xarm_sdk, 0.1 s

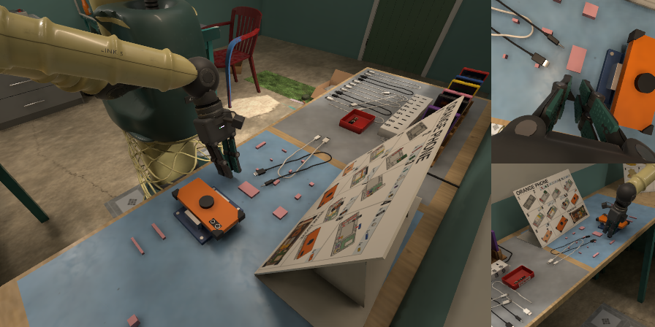R 578 -154 44, 34 0 -94, 0 -100 1, 17. Base. Camera 947 -449 480, -53 52 -67, 70 71 -1
arm.set_servo_cartesian([578.3, -153.7, 43.6, 179.7, -19.7, 0.3])
arm.set_gripper_position(128)
base.move(0.0, 0.0, 0.0)

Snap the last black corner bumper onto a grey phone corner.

arm.set_servo_cartesian([573.8, -171.9, 65.4, 179.7, -19.7, 0.3])
arm.set_gripper_position(69)
